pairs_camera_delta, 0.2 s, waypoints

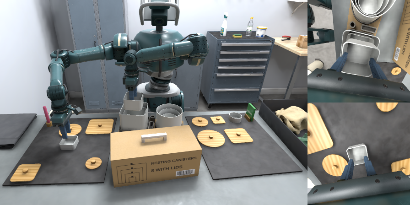R -401 141 987, 0 87 49, -1 49 -87, 31. L -103 -25 1088, 0 87 49, -10 49 -87, 66. Base. Camera 696, 0 -87 -49

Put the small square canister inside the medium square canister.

R: position x=+1 y=+7 z=+5 rotation rx=+0.2 ry=+0.1 rz=+0.3 | L: position x=+1 y=+10 z=+6 rotation rx=+0.5 ry=+0.3 rz=+0.4 grip=+2 | base forward=+0 left=+0 turn_left=+0.0
